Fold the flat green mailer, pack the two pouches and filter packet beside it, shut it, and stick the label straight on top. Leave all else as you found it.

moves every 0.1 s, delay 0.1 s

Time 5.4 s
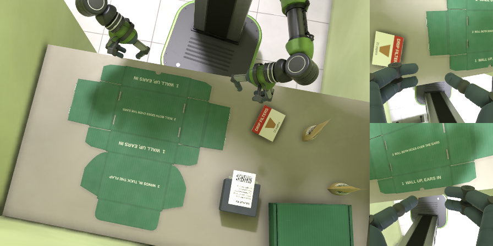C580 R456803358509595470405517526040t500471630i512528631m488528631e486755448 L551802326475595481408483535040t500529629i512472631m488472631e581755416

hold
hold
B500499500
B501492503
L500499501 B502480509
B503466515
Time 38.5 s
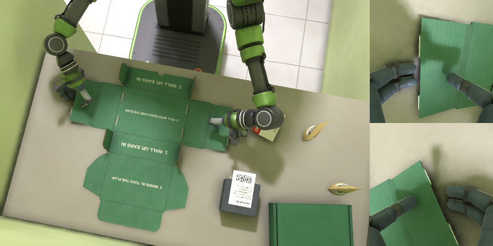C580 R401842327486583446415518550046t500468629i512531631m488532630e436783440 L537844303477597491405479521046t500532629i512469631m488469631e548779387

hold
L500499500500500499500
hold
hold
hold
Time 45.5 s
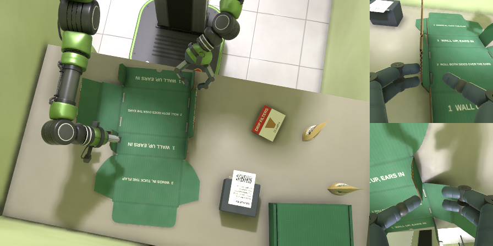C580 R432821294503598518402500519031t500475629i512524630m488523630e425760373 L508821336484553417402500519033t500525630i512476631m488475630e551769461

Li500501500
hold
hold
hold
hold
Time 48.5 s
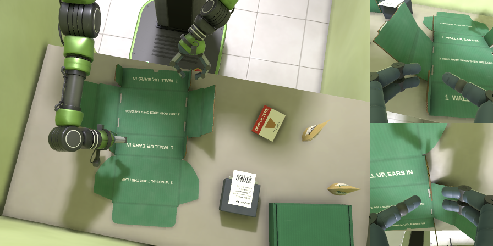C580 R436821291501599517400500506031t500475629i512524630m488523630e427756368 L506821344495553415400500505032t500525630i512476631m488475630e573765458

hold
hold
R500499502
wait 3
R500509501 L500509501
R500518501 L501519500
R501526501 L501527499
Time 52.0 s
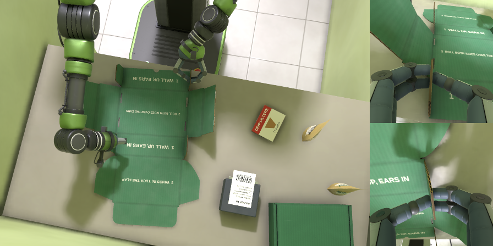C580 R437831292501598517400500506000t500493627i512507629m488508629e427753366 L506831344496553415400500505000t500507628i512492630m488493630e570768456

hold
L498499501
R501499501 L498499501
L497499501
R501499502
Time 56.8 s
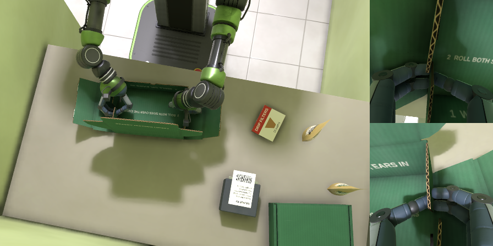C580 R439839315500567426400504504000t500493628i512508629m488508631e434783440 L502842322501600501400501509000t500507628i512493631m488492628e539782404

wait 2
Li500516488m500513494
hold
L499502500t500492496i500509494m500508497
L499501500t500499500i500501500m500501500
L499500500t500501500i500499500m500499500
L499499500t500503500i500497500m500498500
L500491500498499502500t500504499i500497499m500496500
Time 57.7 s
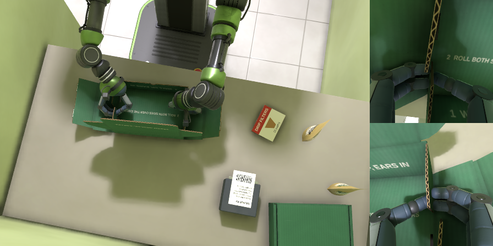C580 R439839315500567426400505504000t500493628i512508629m488508631e434783440 L502841322500600500400500509001t500509628i512491632m488491629e539782404

Ri500487493m500485488 L500477501495497506500t500507500i500492499m500493501
L502463501492495511500t500507500m500493501
L504452501489493515500t500505501i500495499m500496501
L511447499487493517500t500507501i500494500m500494501
L523446495486492517500t500513501i500488500m500488501
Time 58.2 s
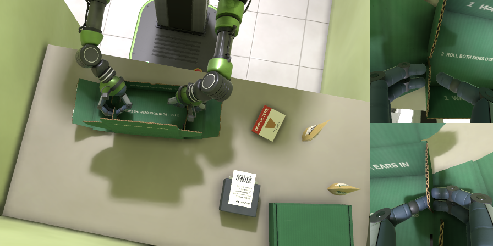C580 R439839315500567426400505504000t500493628i512508629m488508631e434783440 L503827321486598488401486503017t500517629i512483631m488484630e541783412

L536448491485492517500
L546451488485492517500
L552453486486492517500
L555454484486492518500
Rt500514491m500484487 L549461487488493515500
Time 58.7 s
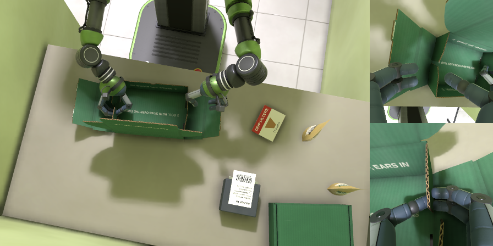C580 R439839315501567426400505504000t500493628i512508629m488508631e434783440 L520807316466588466407463497039t500529629i512472631m488472631e541783418

L532474492
L516487496495498504500
hold
hold
hold
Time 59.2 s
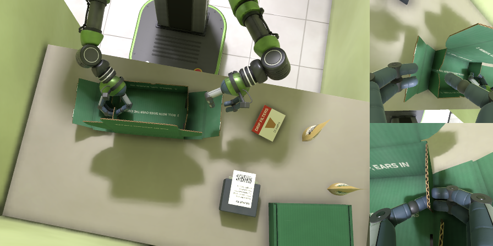C580 R439839315500567426400505504000t500493628i512508629m488508631e434783440 L528800314460582458411455497040t500529629i512472631m488472631e540783417

L516520499502500504500
L533540497503499508500
L542555496504499510500
L539558496503499510500
L525555498
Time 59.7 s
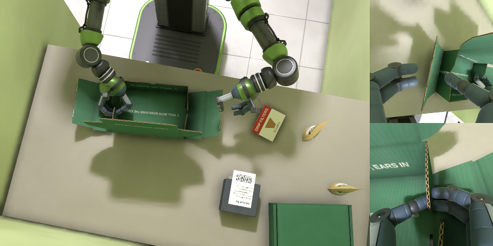C580 R439839315501567426400505504000t500493628i512508629m488508631e434783440 L539815313453579461416447495040t500529629i512472631m488472631e542783412

L508548500
L490527502501500500500
L476504504501501499500
L464486505500506497500
L456478506499512496500
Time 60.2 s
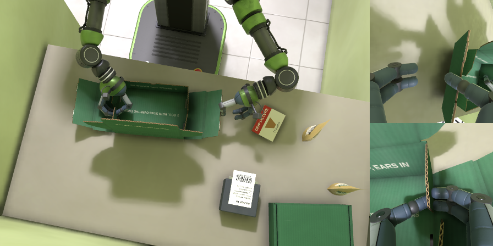C580 R439839315500567426400505504000t500493628i512508629m488508631e434783440 L536825313451578462417445495040t500529629i512472631m488472631e542783412

Ri500488494m500484486 L448483507499518494500
L443493508500521492500
L443501507499520493500t500501501
L445506507499518495500
L449510506500512499500
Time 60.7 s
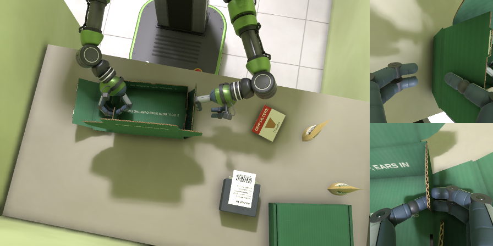C580 R439839315500567426400505504000t500493628i512508630m488508630e434783440 L514822315450583475414453518040t500529630i512472631m488472631e542783411

L455513505500507502500
L462517505
L469520505500501500500t500501500
L476521505498497489500t500504502
L484520504494492479500t500505502
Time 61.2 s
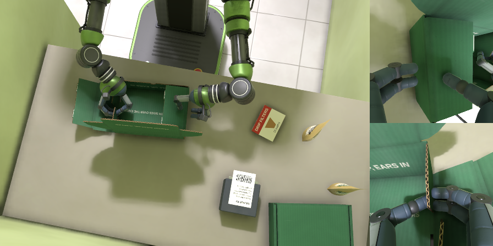C580 R439839315500567426400505504000t500493628i512508630m488508630e434783440 L500828316450583477414454522038t500527629i512472631m488472631e541783411

L490517500490489472500
L494516494486488471500
Rt500513492m500483485 L496516487483488473500
L497519483482489478500
L497520481483491484500
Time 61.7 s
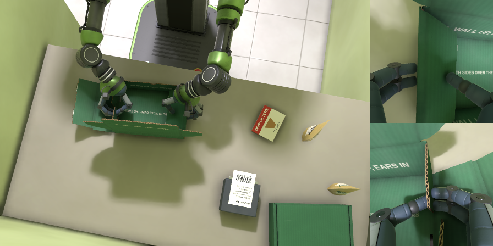C580 R439839315500567426400505504000t500493629i512507630m488508630e434783440 L497836313488590458401493512043t500531630i512471631m488471631e542783418

L498521482485494490500t500497499i500503499m500503499
L500515487t500488495i500509497m500508497
L502509492495498497500t500481491i500514495m500514495
L503504496t500481490i500515494m500515494
L502502498t500485493i500515495m500515496
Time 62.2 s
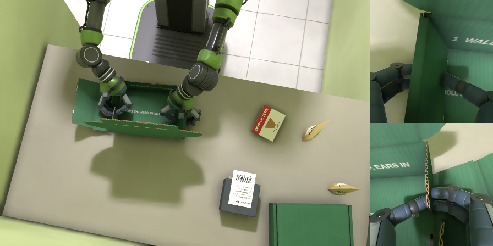C580 R439839315500567426400505504000t500493629i512508630m488507630e434783440 L498841308500584446400504506023t500518624i512478628m488478628e543783418

L501501500t500491497i500515495m500515496
L502500500501499499500t500492499
L502501500m500514496
L503501500t500491497i500513495
L503502499501499499500t500490496
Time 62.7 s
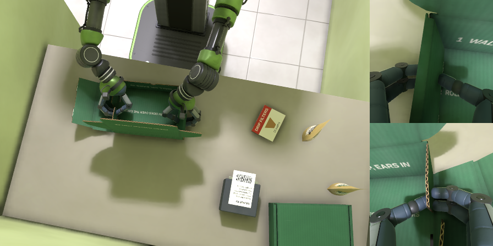C580 R439839315500567426400505504000t500493629i512508630m488507630e434783440 L499840308501584446400505506019t500517625i512482629m488481629e543783418

L504502499501500499500t500489496i500514494m500514494
L503501499501502503500
L503501499502505507500
L503501499503507510500
L503500499503507512500
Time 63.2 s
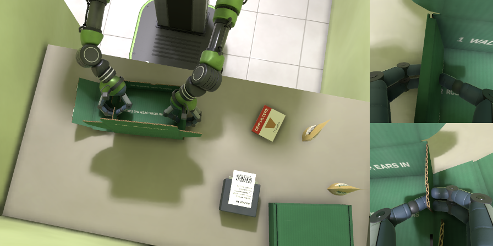C580 R439839315500567426400505504000t500493629i512508630m488507630e434783440 L500840308494585448400499509018t500518627i512484629m488484629e543783418

L503500499503508513500t500487494
L503500499502508513500
L502500499502506510500t500485492i500511495
hold
hold
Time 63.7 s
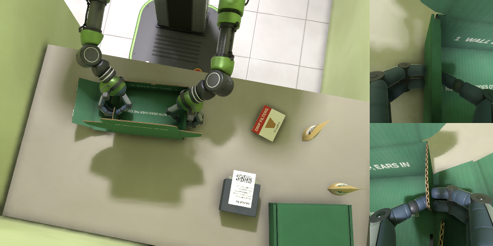C580 R439839315500567426400505504000t500493629i512508630m488507630e434783440 L500840308478584451403485518018t500520629i512485628m488485628e542783416

hold
hold
L501499499500503505500
L501499499501505509500
L501499499501507512500t500483490i500509496m500510495
L501499499502508513500
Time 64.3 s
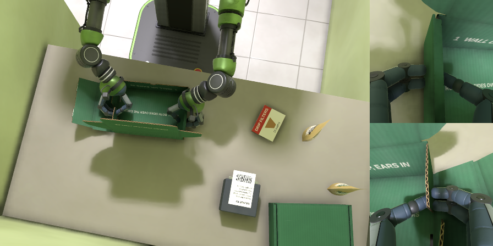C580 R439839315500567426400505504000t500493629i512508630m488507630e434783440 L500840308472583452404480520018t500520629i512485628m488485628e542783415

L501499499502508514500
L500498500501508513500t500483489i500510497m500511496
L500498500
L499498500500503506500
Lt500488492i500510498m500511497
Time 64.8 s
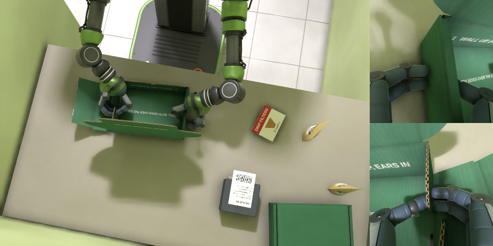C580 R439839315500567426400505504000t500492629i512508630m488507630e434783440 L500840308456578456411466529009t500513627i512488626m488487626e541783411

hold
hold
L498499501
L498499501499498497500t500489493i500507499m500508498
L497499500495494491500t500491494i500505500m500506499
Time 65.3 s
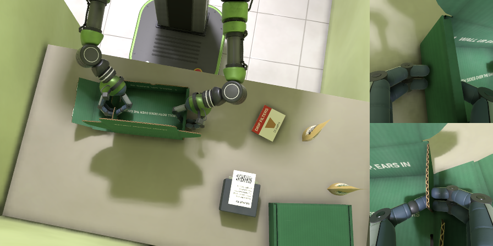C580 R439839315500567426400505504000t500492629i512508630m488507630e434783440 L500840308455578456411465529009t500514628i512489627m488488627e541783411

L497499500492489486500t500492495i500504500m500505499
L497499500489487483500t500494496m500505499
L498498499488485482500t500495497i500503500
L498498499488485481500t500496497i500503499m500504499
L498498499489487484500t500497498m500504500
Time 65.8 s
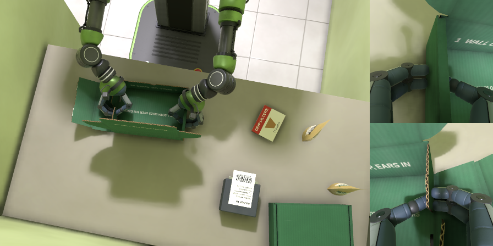C580 R439839315500567426400505504000t500492629i512508630m488507630e434783440 L501840307483579441402490515006t500512627i512489629m488488628e543783420

Lt500496499i500505499m500505500
L499498499
Li500505498m500505499
L499498499t500496499i500506497m500506498
hold
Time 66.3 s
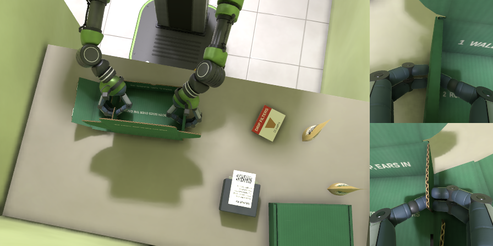C580 R439839315500567426400505504000t500492629i512508630m488507630e434783440 L501840307494576436400500509005t500511627i512489630m488489629e544782423

hold
L499499499499498498500t500497499i500505498
L499499499499497497500m500505498
L499503499499497497500i500504498m500504499
R501507502499498500500 L499507499t500498499
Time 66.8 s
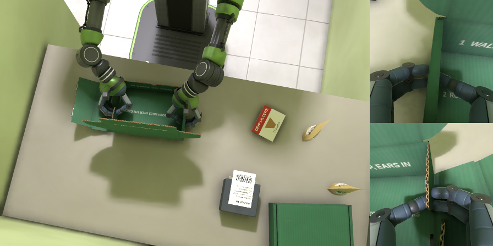C580 R439839315500567426400505504000t500492629i512508630m488507630e434783440 L501840307497576435400502507005t500511628i512489630m488489629e544782423

Ri500488494m500483484 L499512499i500504497
L499516499t500499500
L499520500t500497499i500503499m500503500
L500523500
L500522500
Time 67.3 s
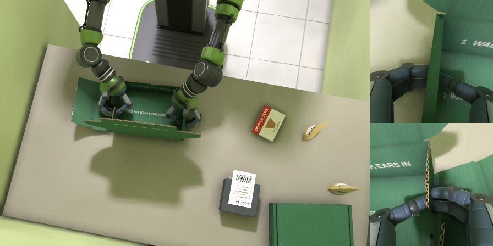C580 R439839315500567426400505504000t500492629i512508630m488507630e434782440 L501841306498577436400502506005t500511627i512489629m488489629e544782421

hold
hold
hold
hold
hold
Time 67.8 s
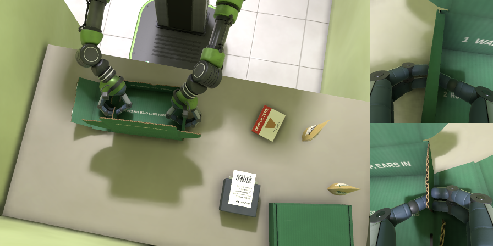C580 R439839315500567426400505504000t500492629i512508630m488507630e434783440 L501842307498579438400502506005t500511627i512489630m488489630e543782421

R502506501t500507496i500494497m500491493 L499517498496501500500t500494497i500506497m500506497
R502504501t500501500i500499500m500499500 L499516498t500490494i500509495m500509495
Rt500498500i500501500m500501500 L499514497497502501500m500510495
R501500500499499499500t500497500i500503500m500503500 L499512497t500490494i500510495
R500485499500500497500t500496499i500504499m500504499 L499510496498502501500
R499467498502501495500t500501500i500500499m500500499 L499508497
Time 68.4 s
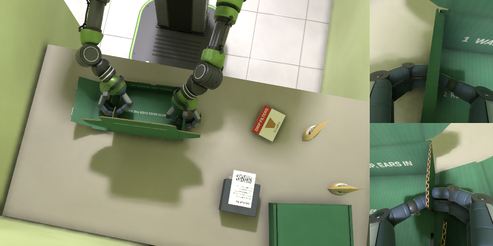C580 R439839316502567426400506503003t500489630i512510630m488509630e434783440 L500842307497580439400502507004t500510627i512490629m488489630e543783420

R499454498504501493500t500493500i500507500m500508500 L499507497498502501500
R499451499506501492500t500485500i500515501m500516501 L499505497499502501500
R498459500507502491500t500483500i500517501m500517501 L499503497500502501500
R496470502507502491500 L499502496500502501500
R495481504507502491500t500494500 L499500497501502501500
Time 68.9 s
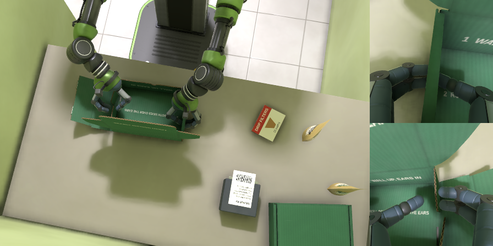C580 R439822316507572431401515506032t500475630i512524631m488524630e434783440 L500842306495580440400501510004t500510627i512490629m488489630e543783419

R495487505507502491500 L501499498
R495490506507502491500 L509498498501501501500
R495491506507502491500 L519498497
R495491506507502491500 L529498496
R495491507507502491500 L535499496
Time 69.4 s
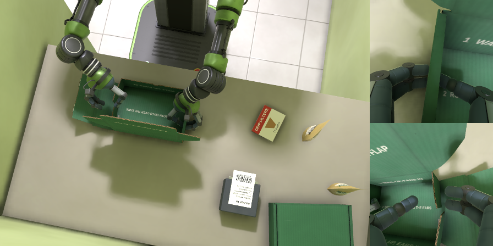C580 R437817318514577437404526510039t500471630i512528631m488528631e434783438 L502842305494581442401500511004t500510627i512490630m488489630e542783418

R495491507507501490500 L538499496
R494492506507502491500 L539499496
R495492506507502491500 L538499496
R495492506507502491500 L538499495
R495491506507502491500 L537500495
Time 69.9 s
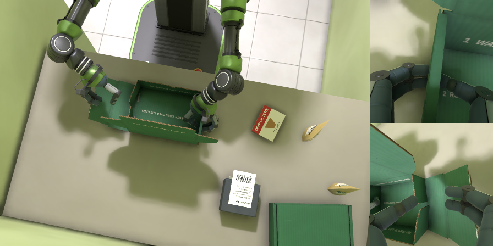C580 R435814320523581446409538517040t500471630i512528631m488528631e433783435 L519841303493581442401500512004t500510627i512490630m488489630e541783418

R495491506507501491500 L535500496
L525502498
R498497503 L514503499
L506505500
L502505501
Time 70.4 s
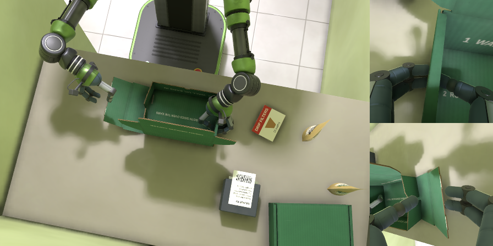C580 R433811322530582451413544521040t500471630i512528631m488528631e432783433 L529842301493581442401500511004t500510627i512490630m488489630e541783417

L501506501
hold
hold
Li500508496m500510495
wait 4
R502500499500501499500
hold
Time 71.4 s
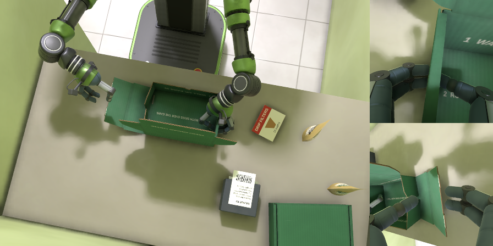C580 R433811322530582451413545521040t500471630i512528631m488528631e432783432 L529842301494581442401500511004t500511627i512490629m488489630e541783416

hold
R501500500500500500500
hold
hold
R488517508500503496500
R477534516501505491500
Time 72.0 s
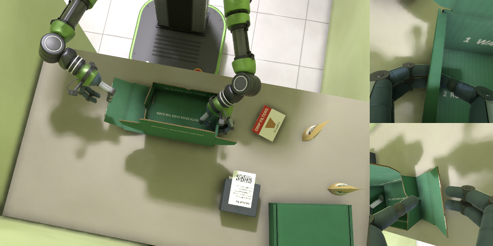C580 R433812322531581451414546522040t500471630i512528631m488528631e432783433 L529842301494581442401500511004t500511627i512490629m488489630e541783416

R473546520501506489500
R477548517501505490500
R488546511500504494500
R498541505
R511521500
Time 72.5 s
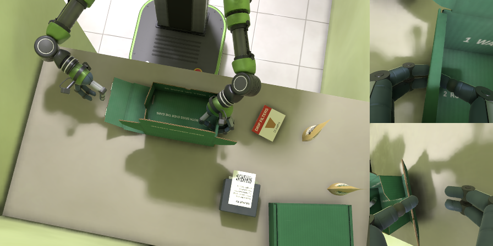C580 R425831328538578450422556527040t500471630i512528631m488528631e433783434 L529842301494581442401500511004t500511627i512490629m488489630e541783416

R521500497501500501500
R531482494501496502500
R538473493501492503500
R545473491501487504500
R551477490501484506500t500499500
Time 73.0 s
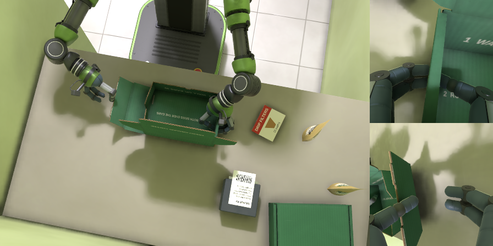C580 R436826326539579453418553523039t500472629i512528631m488528631e433783435 L529842301494581442401501511004t500511627i512490629m488489630e541783416

R555484489501482507500
R557491490501482507500
R556497490501484505500
R554501490501487502500
R548507491500492499500
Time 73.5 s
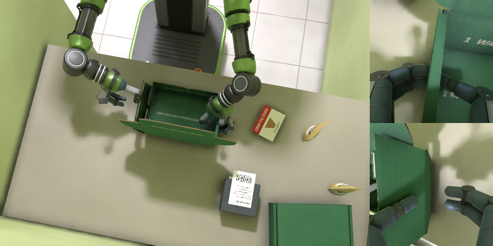C580 R459823322542583463411546504040t500471629i512528631m488528631e432783428 L529842301494581442401500511004t500511627i512490629m488489630e541783416

R542512492499495497500t500499501
R535518494499498498500
R528520496500501503500
R521521497501504513500t500496502
R514519498501508523500t500496502
